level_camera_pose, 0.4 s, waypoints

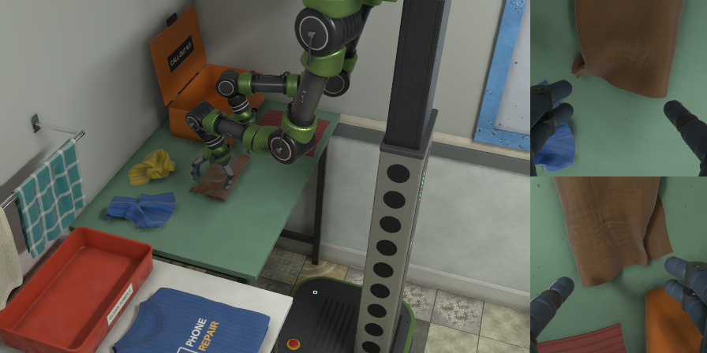R -88 1327 1930, -19 98 7, -92 -21 34, 84, tips 0 -51 146, 12 50 147, -12 50 147. L -161 1327 1728, -19 98 7, 92 21 -33, 85, tips 0 51 146, 12 -50 147, -12 -50 147. Base. Camera 1401, 1 60 80, 100 -1 0
R478832733481598507408479534084t500500500i500500500m500500500 L460832682481598507592521467085t500500500i500500500m500500500 B500500500

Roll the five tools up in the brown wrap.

R480835731487599505407486534071t500507500i500495500m500495500 L462835682487599505593514466064t500490499i500508500m500508500
